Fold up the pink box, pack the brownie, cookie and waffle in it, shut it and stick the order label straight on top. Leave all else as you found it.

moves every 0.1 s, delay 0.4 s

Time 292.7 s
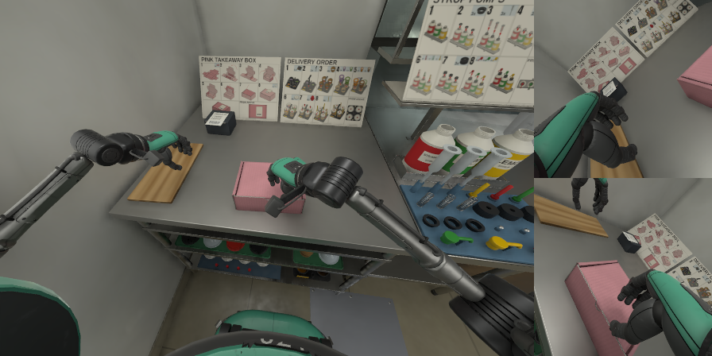C547 R508594325492598520449479583034t515523625i521570625m504572625r488571622l473572609e591586255 L432592354508595529470530410039t515480624i521426625m504425625r487424622l472422609e384572244 E507542

R514494506495483496500 L485501522511492496500
R514494506496483496500 L484501521511492496500
R514495505495482497500 L484501521510492496500
R514495505495482497500 L484501521510492496500
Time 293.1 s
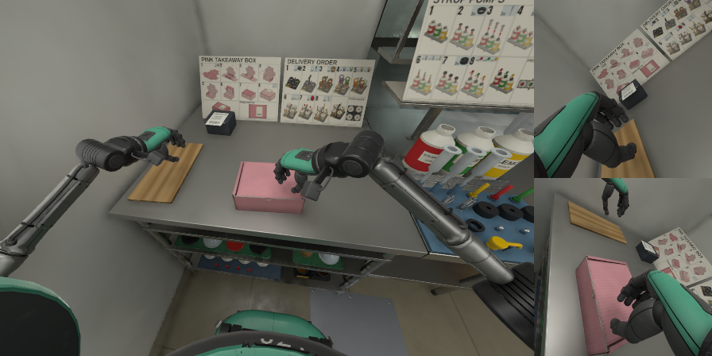C547 R514592327493599512427487568030t515525624i521569625m504570625r488570622l473572609e597579258 L425592364509589544482545413035t515479624i521428625m504428625r488427622l472425610e388579244 E507542

R514494506496482496500 L485502521511492497500
R514494506496482496500 L485501521511492497500
R513495505496484497500 L486501520510492496500
R508497503497490498500 L491501513
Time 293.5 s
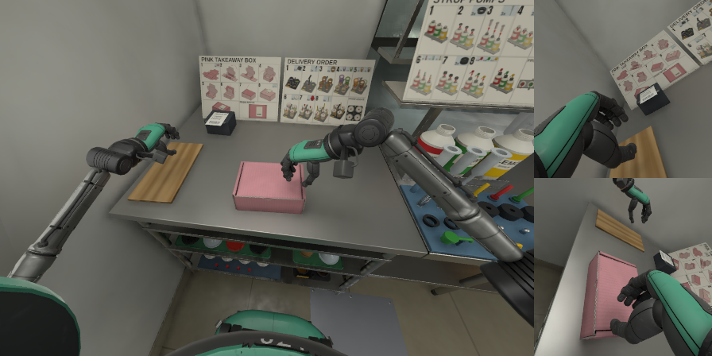C547 R521590329496600503412495547030t515525624i521569625m504570625r488570622l473572609e598574263 L418592374509581559496559419036t515479624i521427625m504427625r488427622l472425610e395586246 E507542

hold
hold
L500499498501500500500
hold
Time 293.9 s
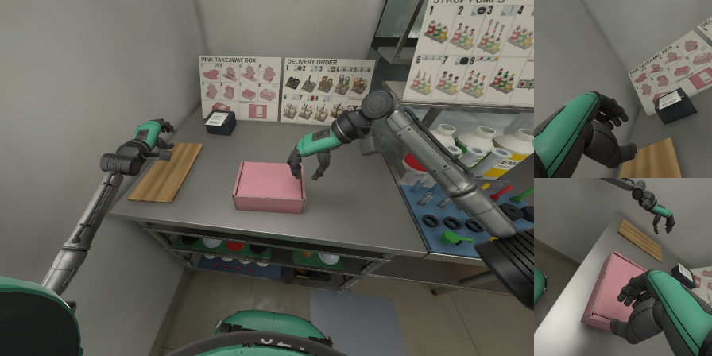C547 R527587331501600497403502522030t515525624i521569625m504570625r488570622l473572609e596569268 L412592383505570571508570429036t515479624i521427625m504427625r488427622l472425610e405592250 E507542

L500500500
hold
Le509506502
Le519511503
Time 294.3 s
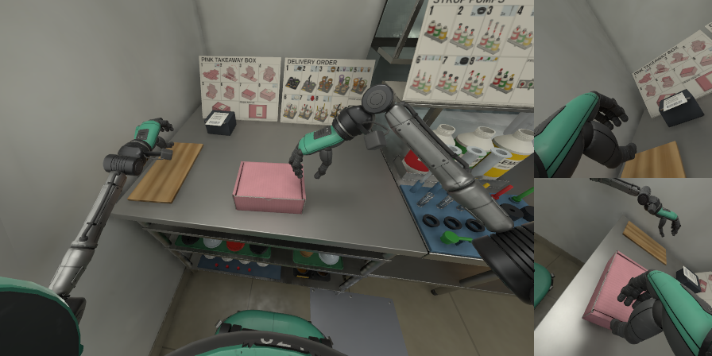C547 R527587332502600496402503519030t515525624i521569625m504570625r488570622l473572609e596568270 L411592384505569572509572431036t515479624i521427625m504427625r488427622l472425610e406593251 E507542

Le523512504
Le524510504
Le525509505
hold
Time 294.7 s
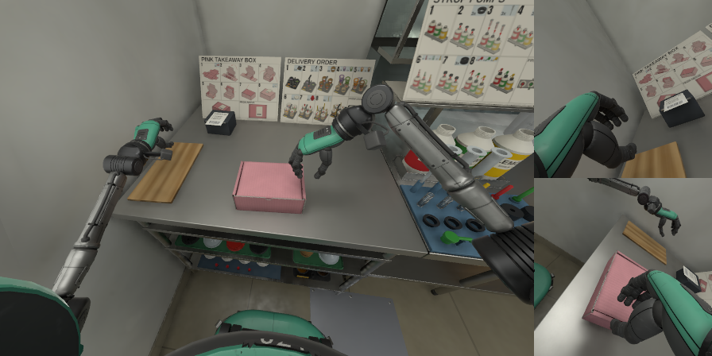C547 R527587332502600496402503519030t515525624i521569625m504570625r488570622l473572609e596568269 L411592384505569572509572431036t515479624i521427625m504427625r488427622l472425610e408594251 E507542

hold
hold
B500500499
L500500500 B505501494
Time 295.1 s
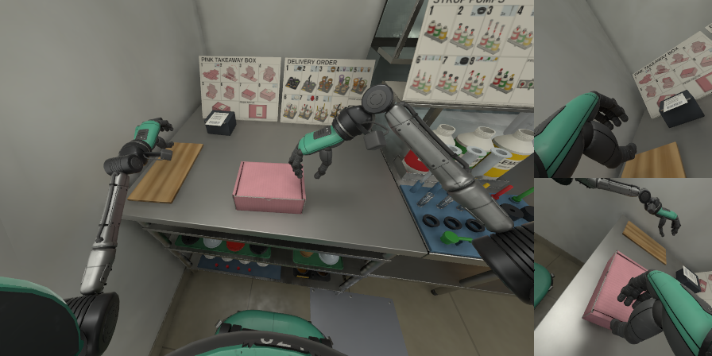C547 R527587332502600496402503519030t515525624i521569625m504570625r488570622l473572609e596568269 L411592384505569572509572431036t515479624i521427625m504427625r488427622l472425610e418598252 E507542

B514503484
B523505473
B529507467
B530507467
B526506470
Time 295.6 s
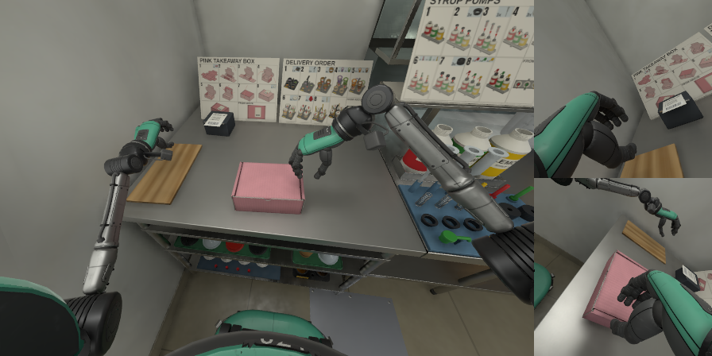C547 R527587332502600496402503519030t515525624i521569625m504570625r488570622l473572609e595569270 L411592385505568573509572431036t515479624i521427625m504427625r488427622l472425610e419599253 E507542

B518504478
B509502489
hold
hold
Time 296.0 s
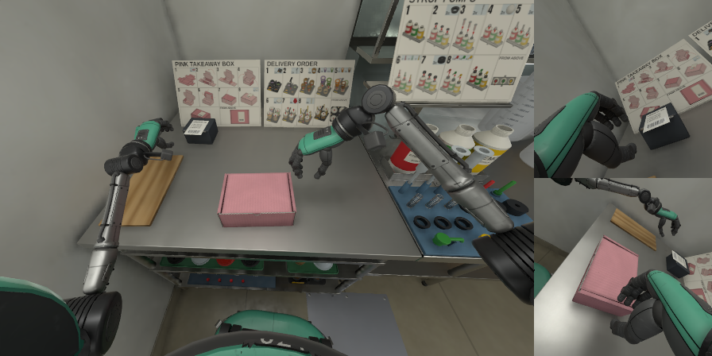C547 R527587331502600495402503519030t515525624i521569625m504570625r488570622l473572609e596568268 L411593384505569572509572431036t515479624i521427625m504427625r488427622l472425610e419599249 E507542

hold
hold
hold
hold
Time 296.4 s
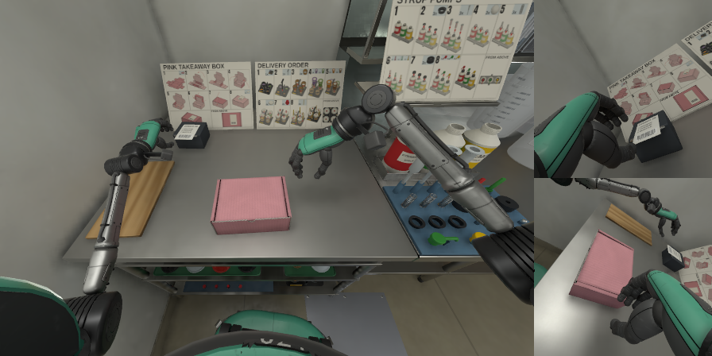C547 R527587332502600496402503519030t515525624i521569625m504570625r488570622l473572609e596568270 L411592385505569572509572431036t515479624i521427625m504427625r488427622l472425610e419599253 E507542

hold
L500508508
L500518517
L500522521
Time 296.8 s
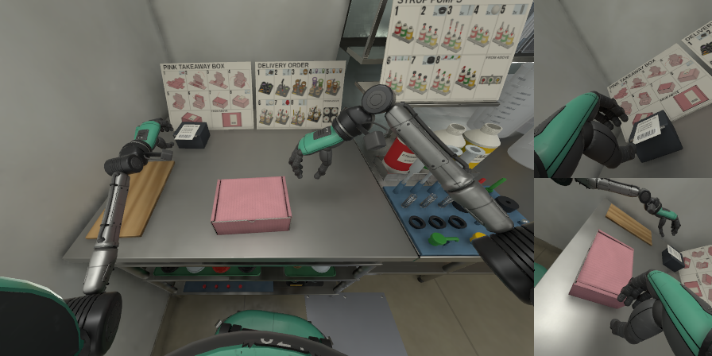C547 R527587332502600496402503519030t515525624i521569625m504570625r488570622l473572609e596568269 L411593384505569572509572431036t515479624i521427625m504427625r488427622l472425610e419599252 E507542

L500521521
L500518520
L500515519
L500511518
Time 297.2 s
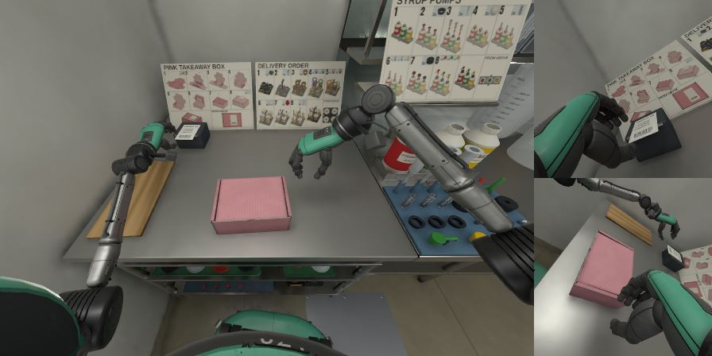C547 R527587332502600496402503519030t515525624i521569625m504570625r488570622l473572609e596568269 L411598389505569572509572431036t515479624i521427625m504427625r488427622l472425610e418598255 E507542

L500507517
L500504517500501500500
L501502516
L500500509
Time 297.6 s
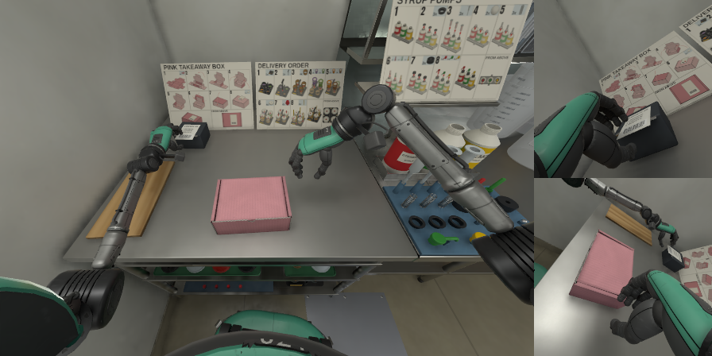C547 R527587332502600496402503519030t515525624i521569625m504570625r488570622l473572609e596568269 L411605398505569572509572431036t515479624i521427625m504427625r488427622l472425610e417594262 E507542

hold
L500499500
hold
L500500500t500498500i500502500m500502500r500504500l500502500
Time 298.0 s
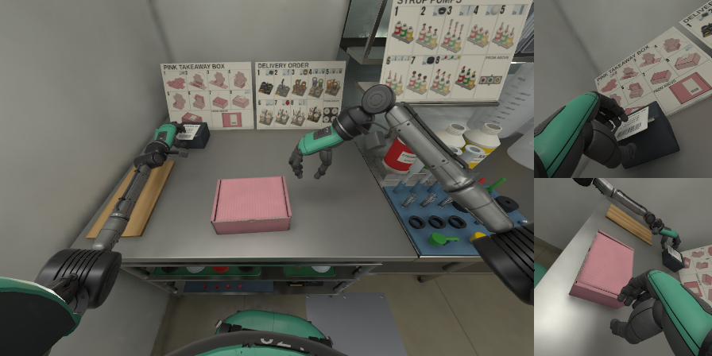C547 R527587332502600496402503519030t515525624i521569625m504570625r488570622l473572609e596568269 L411607405506569572508572431036t515479624i521427625m504427625r488427622l472425610e415589269 E507542

Lt500496500i500504500m500504500r500506500l500504500
L501500501t500496500i500504500m500504500r500506500
Lt500496500i500504500m500504500r500506500l500504500
Lt500497500i500504500m500504500r500506500l500505500
Lt500497500i500504500m500504500r500506500l500505500
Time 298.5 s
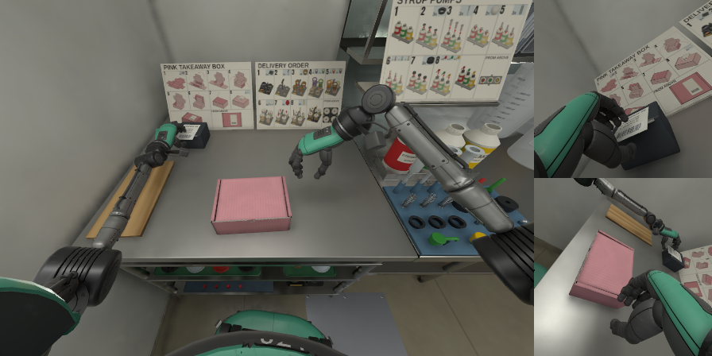C547 R527587332502600496402503519030t515525624i521569625m504570625r488570622l473572609e596568269 L411607405506569572508572431034t515478624i521428625m504428625r488429622l472427610e414588270 E507542

Lt500497500i500504500m500504500r500506500l500506500
Lt500497500i500504500m500504500r500506500l500506500
Lt500496500i500504500m500504500r500506500l500506500
Lt500496500i500505500m500504500r500506499l500506500
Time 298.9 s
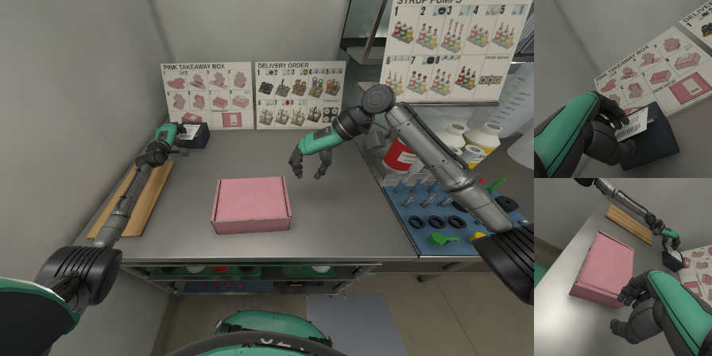C547 R527587332502600496402503519030t515525624i521569625m504570625r488570622l473572609e596568269 L411607406506569572508572431024t515473624i521434625m504434625r488437622l472432610e415588271 E507542

Lt499496500i500505500m500505500r500506499l500506500
Lt499496500i500505500m500505500r500501499l501506500
L499501500500499500500t500501500i500505500m500505500
Lt500501500i500505500m500505500
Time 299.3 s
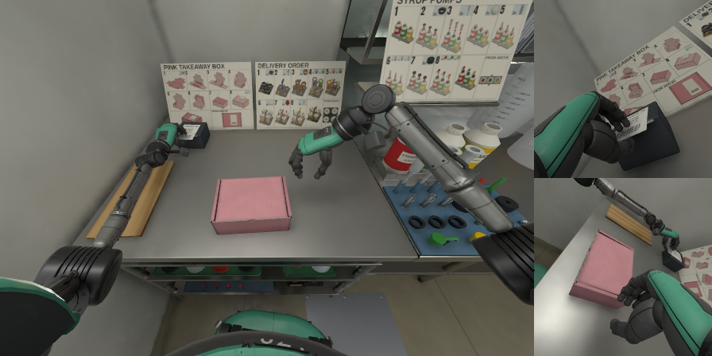C547 R527587332502600496402503519030t515525624i521569625m504570625r488570622l473572609e596568269 L411607406506569572508572431016t516470624i521439625m504439625r487444622l472440610e415588271 E507542

L500501500i500505500m499500500
Lt501492498i500501499m500501499l500501500
Lt501489497i500501498m500502498
L500501500500500500500t501490498
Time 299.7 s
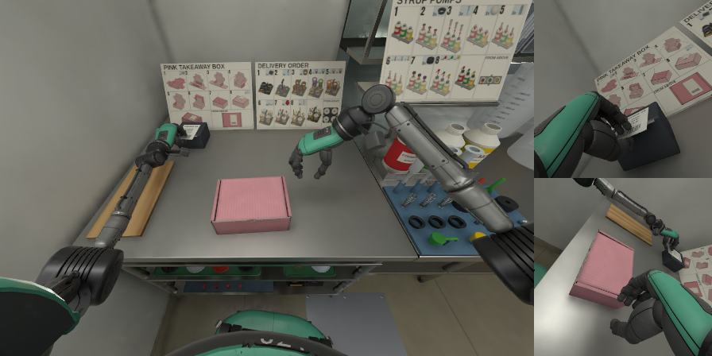C547 R527587332502600496402503519030t515525624i521569625m504570625r488570622l473572609e596568270 L411607406505569573509572431010t515469625i521445626m504444626r487445621l473446610e415589271 E507542

Lm500503499
hold
Lt501493498i499502500
L499501501t501492498i499503500
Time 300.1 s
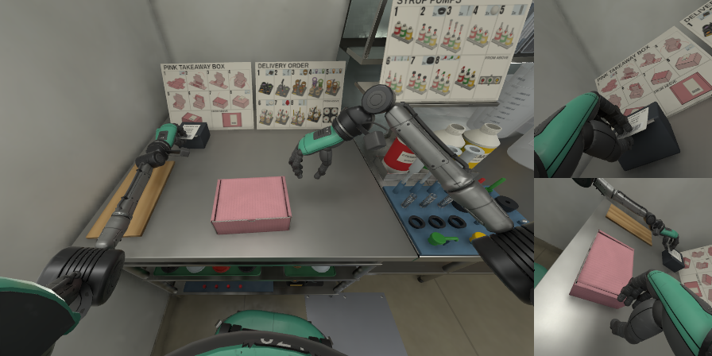C547 R527587332502600496402503519030t515525624i521569625m504570625r488570622l473572609e596568270 L411607406505569573509572431006t515466624i521447624m504443626r487445621l473447610e416589271 E507542

L499496500t501491497i500504499m500504498
L499490499t501490497i500505498m500505498r500502499l500501500
L499486498i500507497m500505498r501503499
L500481496t500492497i499507497r501502499
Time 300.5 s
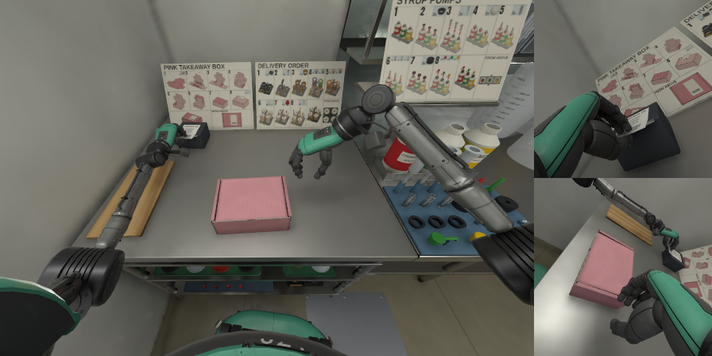C547 R527587332502600496402503519030t515525624i521569625m504570625r488570622l473572609e596568270 L411607406505568573508572432004t515464624i521447625m504443626r487444622l473448610e416589271 E507542

L500480493
L500481494i499507498
L500488497m501502500
Li500507497r500499500l500501500
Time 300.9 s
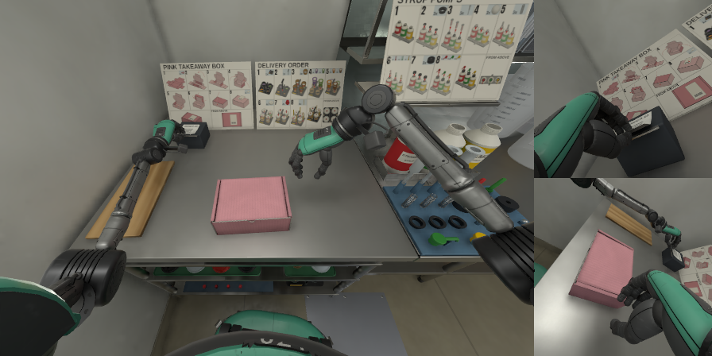C547 R527587331502600496402503519030t515525624i521569625m504570625r488570622l473572609e596568269 L411602405505569572509572431000t516459622i521449624m504446624r488446621l473448610e417590270 E507542

Lt500492498
hold
L502498497
R499500501 L515493486501500500500i499508497m500503498r500499500l500501500
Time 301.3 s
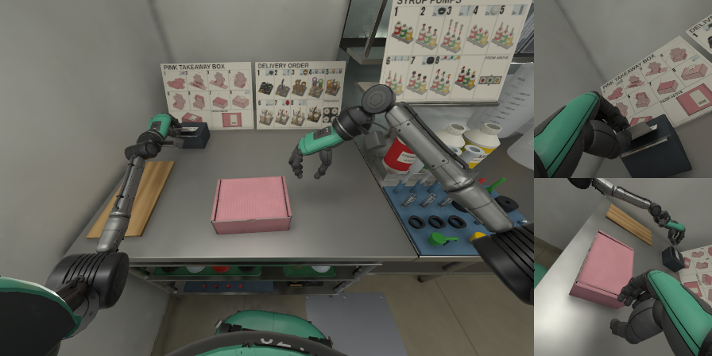C547 R527587332502600496402503519030t515525624i521569625m504570625r488570622l473572609e596568269 L411596403505569573509572431000t515460622i520449625m504447625r488447620l473449610e418591269 E507542

R498500502 L529489473502499501500
R498500503501500500500 L535487466502499501500
R498500503 L535486464502499500500e529520471
R497500503501501500500 L534486465502498500500e519515470
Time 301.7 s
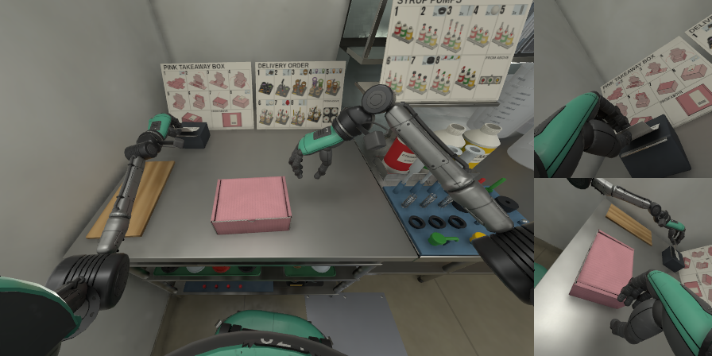C547 R527587332502600496402503519030t515525624i521569625m504570625r488570622l473572609e596568269 L412596402505569573509572431000t515459623i521449624m504446625r488446620l473449610e418591268 E507542

R497500503 L534486465502498500500e512511470
R497500503 L535486465502499500500e509509470
R497500503 L536487465502499501500e508507471
R497500503501500500500 L536489465502499501500e506505472
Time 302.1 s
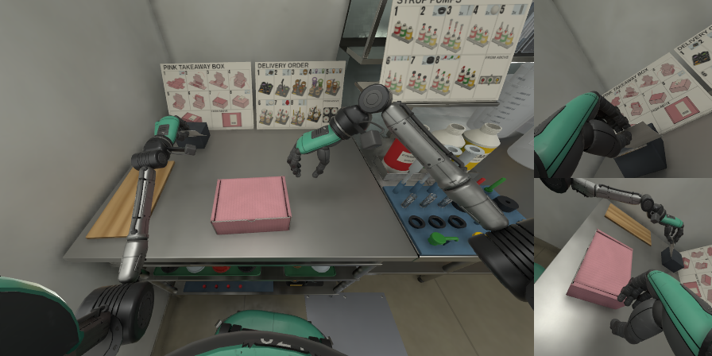C547 R526587333502600497402503519030t515525624i521569625m504570625r488570622l473572609e594568270 L427590388503566575509574434000t515459623i521449625m504447625r488445621l472450610e430601258 E507542

R498500503 L536489465503499500500e504504472
R498500503 L536490465503499500500e503502473
R497500503501501500500 L537491465502499500500e502501475
R497500503 L537491465502499500500e500500477
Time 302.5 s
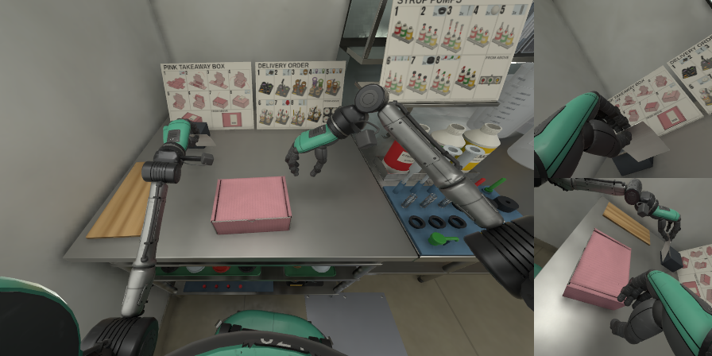C547 R525587334502600497402503520030t515525624i521569625m504570625r488570622l473572609e594568271 L441584373500564577510577437000t515459623i521449625m504447625r488445621l472450610e436605245 E507542

R498501503 L537492465502499500500e497499479
R498500503 L537492464502499501500e494498483
R497500503 L537492464502499501500e490497488
R497501503501500500500 L537493465502499500500e487498495
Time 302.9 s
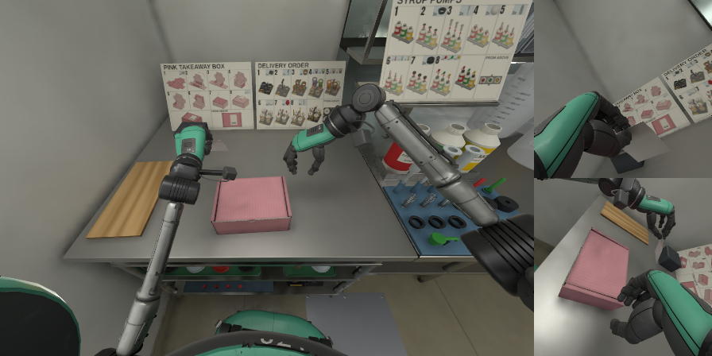C547 R524588336502600498402502521030t515525624i521569625m504570625r488570622l473572609e593568272 L457580358499561579511579440000t515459623i521449625m504447625r488445621l472450610e438606233 E507542

R497500503 L537493465502499500500e488498500
R497501503 L537493464502499500500t501492497i499509496m500502499r500499500e493499504
R497500503501501501500 L534493466502499500500e499500504
L521497479e502501502
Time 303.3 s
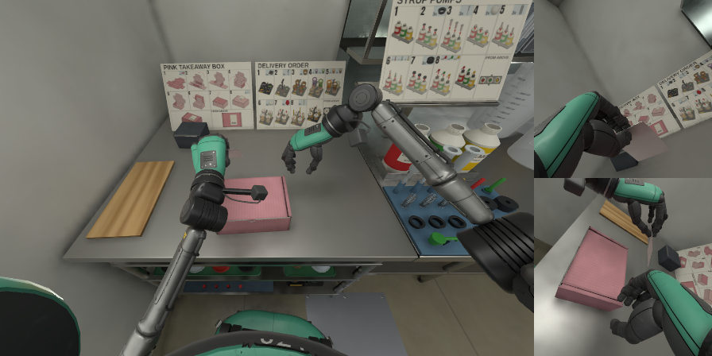C547 R523588337502600499402502521030t515525624i521569625m504570625r488570622l473572609e591568273 L472576343496558581512581443000t515459623i521449625m504447625r488445621l472450610e436606225 E507542

R500500500500500500500 L508499493
L502500499
hold
hold
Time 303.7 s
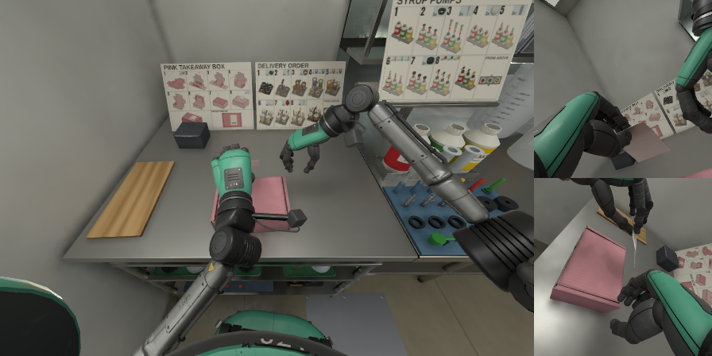C547 R521588339501600500402501522030t515525624i521569625m504570625r488570622l473572609e590568273 L486573328495556583513583445000t515459623i521449625m504446625r488444620l472450610e433605226 E507542

hold
L500519498501500501500
L500536496
L500535494502500501500
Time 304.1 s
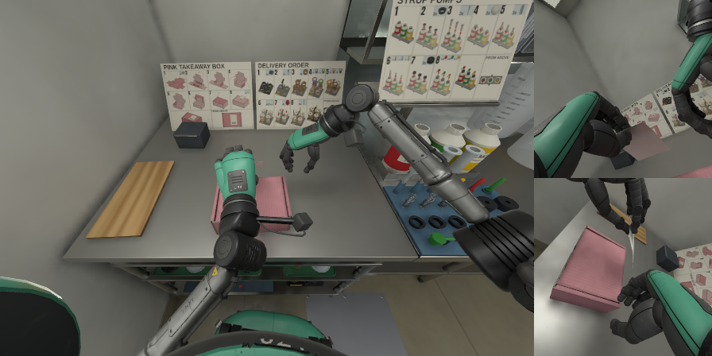C547 R522588339502600500402502521030t515525624i521569625m504570625r488570622l473572609e590568273 L487573328495556583513583445000t515459623i521449625m504446625r488444621l472450610e433605226 E507542

R500499500 L500524492503500501500
L501518490503500501500
L501516488504500501500
L501515488506500501500
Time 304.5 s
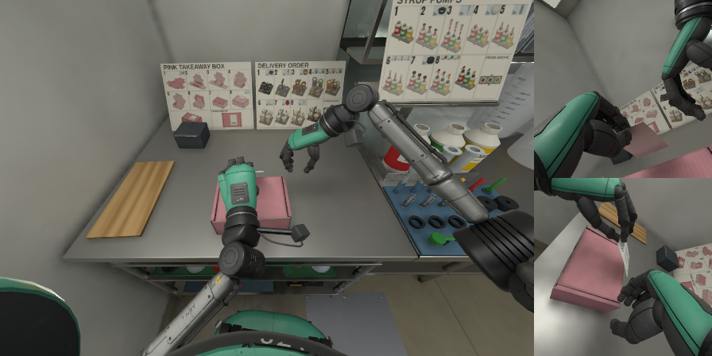C547 R522588339502600500402502521030t515525624i521569625m504570625r488570622l473572609e590568273 L487582327494555584512583446000t515459623i521449625m504446625r488444621l472450610e430604223 E507542

L501516488506500501500
L500517490506500502500
L500518491506500502500m500502500r500499500
L500518492505500501500
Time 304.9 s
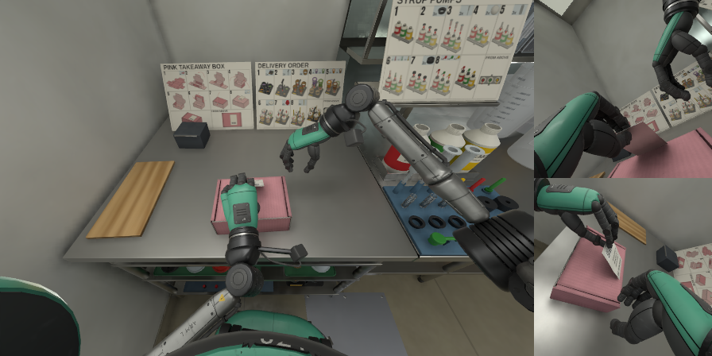C547 R522588339502600500402502521030t515525624i521569625m504570625r488570622l473572609e590568274 L487590322494549587511587452000t515459623i521449625m504446625r488444621l472450610e425602220 E507542

L501517494505500501500
L501510496
L500503499
hold
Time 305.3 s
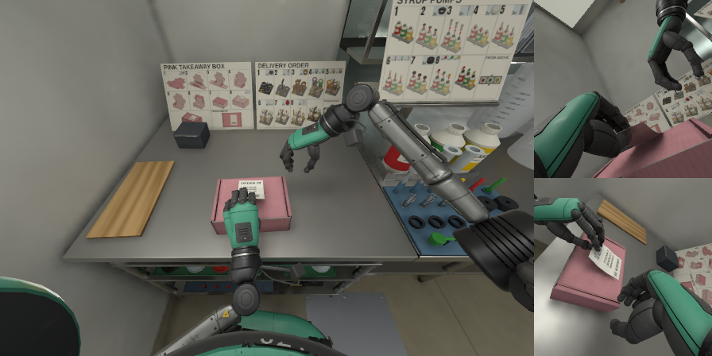C547 R522588339502600500402502521030t515525624i521569625m504570625r488570622l473572609e590568274 L488597318493541591509591460000t515459623i521449624m504446625r488443621l472450610e420601219 E507542

hold
hold
hold
hold
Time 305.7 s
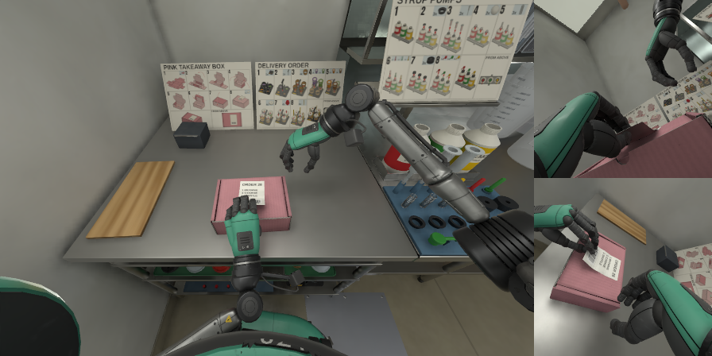C547 R522588339502600500402502521030t515525624i521569625m504570625r488570622l473572609e590568274 L488601317493537592508593463000t515460623i521449624m504446626r488443621l472450610e420601220 E507542

L499500500
hold
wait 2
L502500500501498500500
L503500500500496500500
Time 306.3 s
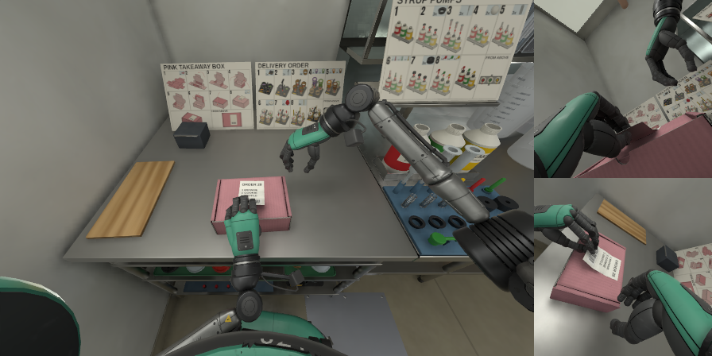C547 R522588339502600500402502521030t515525624i521569625m504570625r488570622l473572609e590568274 L488601317493538592508593463000t515460623i521449624m504446626r488443621l472450610e419601220 E507542

L504499500500496500500
L504500500500496500500
hold
L501499500
hold
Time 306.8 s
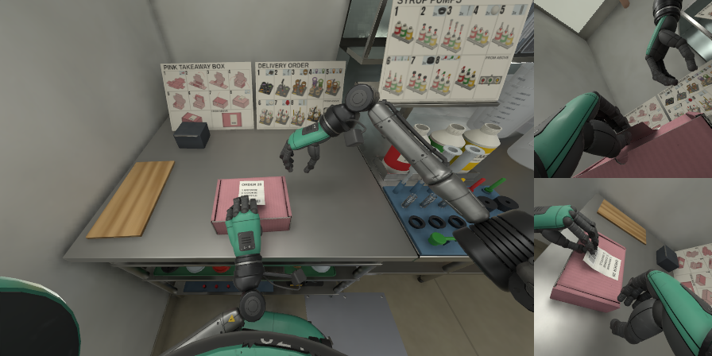C547 R522588339502600500402502521030t515525624i521569625m504570625r488570622l473572609e590568274 L488601317490537592509593464000t515460623i521449624m504446626r488443621l472450610e422601219 E507542

hold
hold
R482504498
R463507497 L500500500
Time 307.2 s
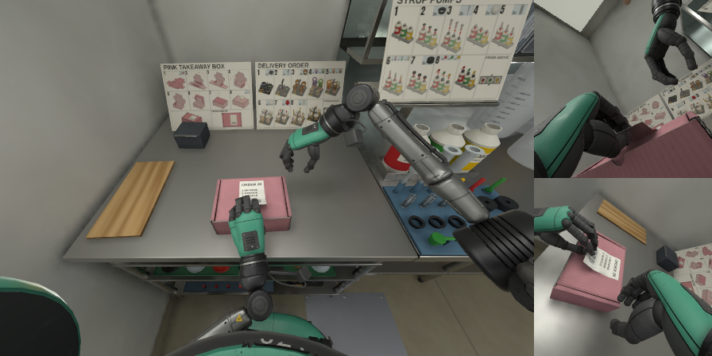C547 R522588339502600500402502521030t515525624i521569625m504570625r488570622l473572609e590568274 L489601317487537592511593464000t515460623i521449624m504446626r488443621l472450610e424602219 E507542

R455508496
R455508496
R456509496501501500500
R457510496
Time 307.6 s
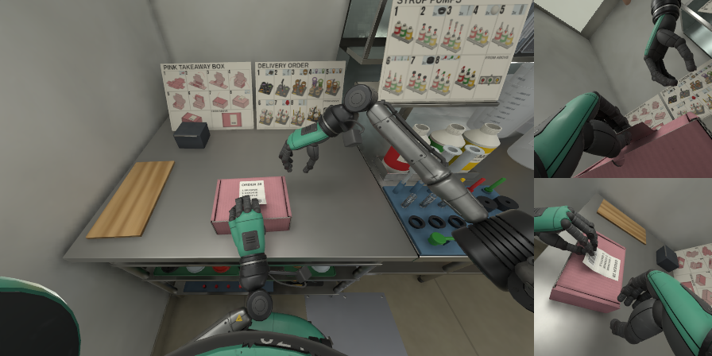C547 R519589338501600500402502522030t515525624i521569625m504570625r488570622l473572609e589568274 L489601317487537592510593464000t515460623i521449624m504446626r488443621l472450610e424602219 E507542

R462515497
R469520498
R482521498
R493517499 Lt501493498
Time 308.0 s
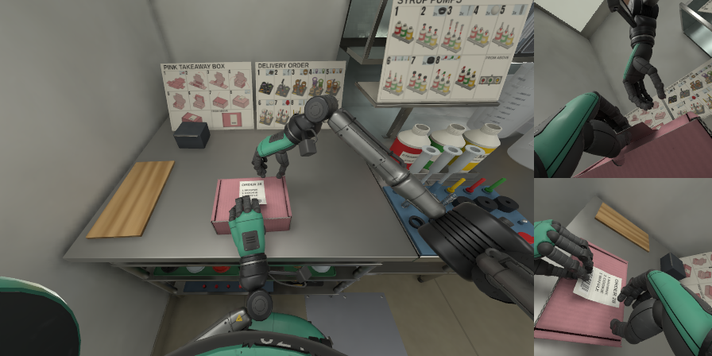C547 R500593337502600499402502522030t515525624i521569625m504570625r488570622l473572609e578570279 L489601317487537592511593464000t515460623i521449624m504446626r488443621l472450610e425602219 E507542

R499510500
hold
hold
hold
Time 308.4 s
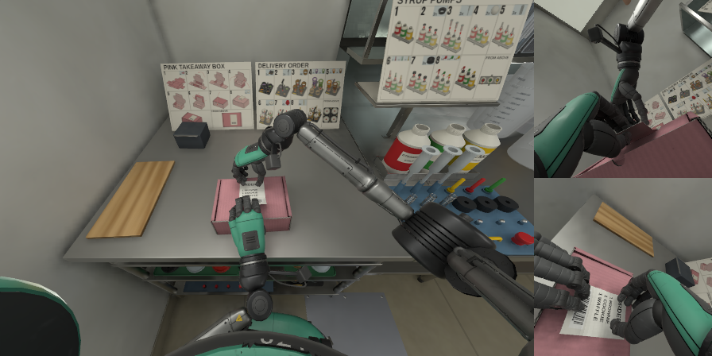C547 R487601336502600500403502522030t515525624i521569625m504570625r488570622l473572609e570573280 L489601317487537592511593464000t515460623i521449624m504446626r488443621l472450610e425602219 E507542

R500503499
R501506499
R501507500
R501509500
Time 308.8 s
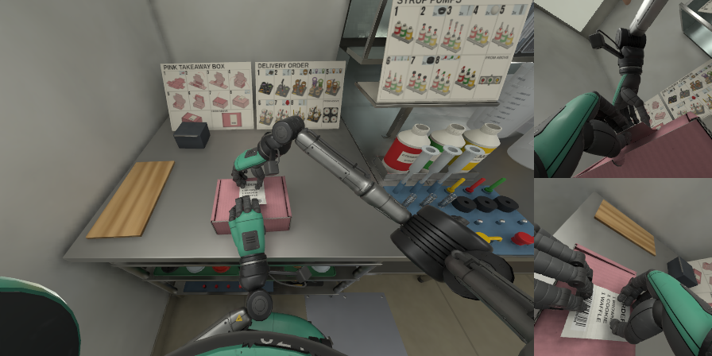C547 R486603336502600500403502522030t515525624i521569625m504570625r488570622l473572609e569574279 L489601317487537592511593464000t515460623i520449624m504447626r488443621l472450610e425602219 E507542

hold
R501510500
hold
Ri501501501
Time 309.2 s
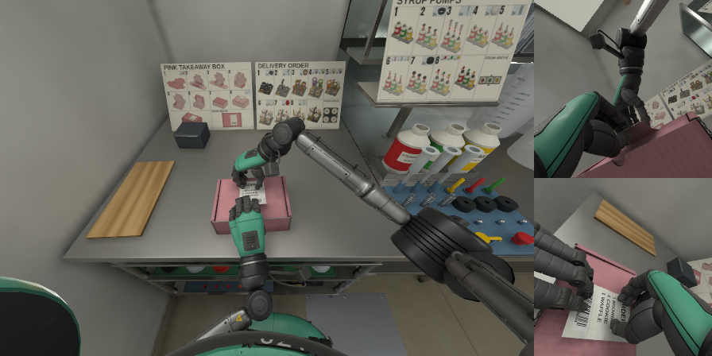C547 R486604336501600501403501522030t515524624i521569625m504569625r488570622l473572609e570574279 L489601317487537592511593464000t515460623i520449624m504447625r488443621l472450610e425602220 E507542

R501511500m499501501
Ri501502501
hold
Rm500502501
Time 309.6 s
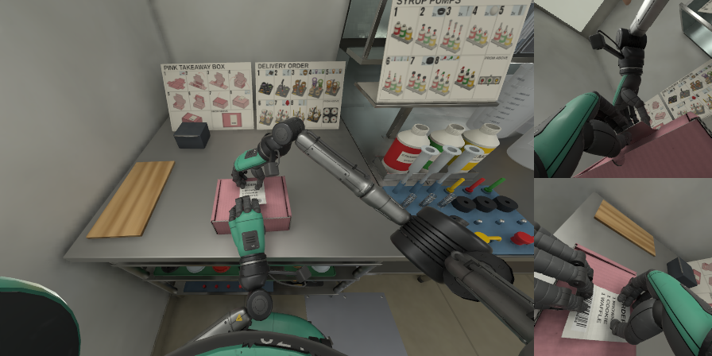C547 R486604336501600501403501522030t515524624i521568625m504569625r488570622l473572609e569574279 L489601317487537592511593464000t515460623i520449624m504447625r488443621l472450610e425602220 E507542

hold
Ri500503501
Lt501494498i500507497
Rt499501501i500504501 L500499501t500498499i500502499m500501500
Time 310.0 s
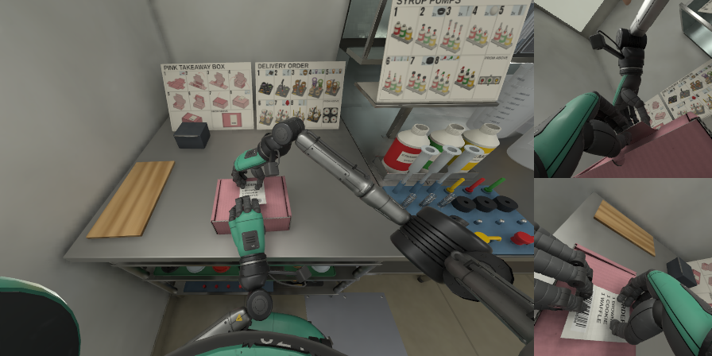C547 R486604336501600501403501522030t515524624i521568625m504568625r488570622l473572609e569574279 L489601317487537592511593464000t515460623i520449624m504447625r488443621l472450610e424602220 E507542

Rm500503501 L500497501t500501500i500499500m500499500l500499500
R501511500499500499500 L500497501t500501500i500498500m500498500r500498500l500498500
R501511500t499501500 L500497500t500501500i500498500m500497500r500497500l500497500
L500497500t500502500i500497500m500497500r500497500l500497500
Ri500504500 L500497501t500505500i500492501m500493500r500494500l500493500
